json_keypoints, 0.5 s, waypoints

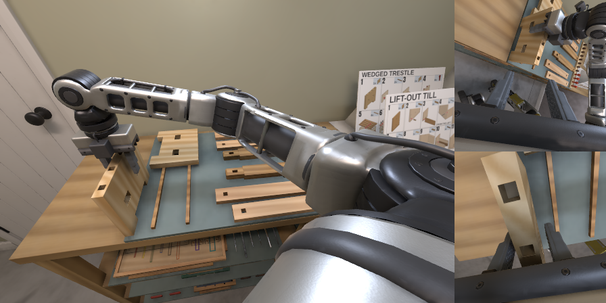R 515 -59 137, -1 1 -100, -54 -84 0, 44. L 437 162 326, 12 -68 -73, -33 -72 62, 50. Base. Camera 104 -56 460, 57 -51 -64, -66 -75 0
{"right": {"points": [516.7, -59.4, 257.1, 532.7, -31.6, 137.1, 498.2, -85.5, 137.1]}, "left": {"points": [422.3, 243.2, 413.4, 425.3, 136.8, 347.9, 448.2, 187.1, 304.7]}, "base": [0.0, 0.0, 0.000]}

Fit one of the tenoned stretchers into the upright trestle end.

{"right": {"points": [507.0, -67.3, 330.4, 520.7, -38.2, 210.4, 491.1, -94.8, 210.4]}, "left": {"points": [422.3, 243.2, 413.5, 425.2, 136.7, 348.0, 448.2, 187.0, 304.8]}, "base": [0.0, -0.1, 0.000]}
